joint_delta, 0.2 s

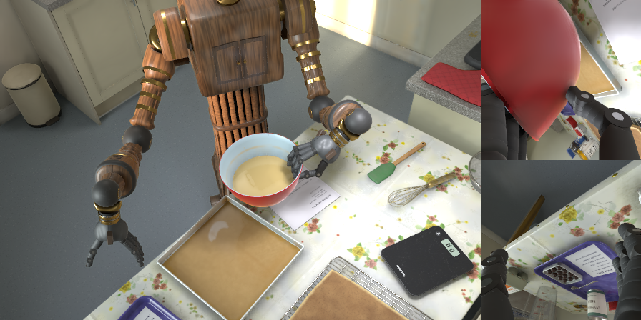R joints 47 29 67 14 -96 -102, 703 -536 123, 31 -20 -93, 7 98 -18, 126, tips 0 -75 145, 23 74 147, 0 74 147, -23 74 147. L joints 39 1 92 59 -109 -78, 618 59 206, 8 -80 -59, 36 58 -73, 10, tips 0 14 144, 23 -30 146, 0 -14 145, -23 -9 147. Torso joints 675. Camera 1486 -218 1301, -66 8 -75, 23 97 -10

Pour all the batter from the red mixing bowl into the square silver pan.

R498501503502499501500 L508438433448520484490t500475487i500503500m500503500r500520490
